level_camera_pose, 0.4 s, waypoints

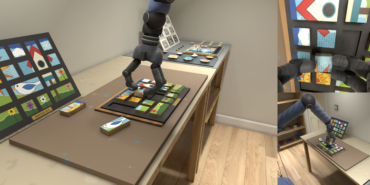R 18 335 839, -14 99 -7, 90 10 -43, 29, tips 0 -27 158, 15 25 160, -15 25 160. Base. Camera 1190, 1 38 93, 100 -3 0
R505584460486599493590510457029t500500500i500500500m500500500 B500500500

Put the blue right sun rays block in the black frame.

R505586460488599495590509458015t500505498i500496499m500497499
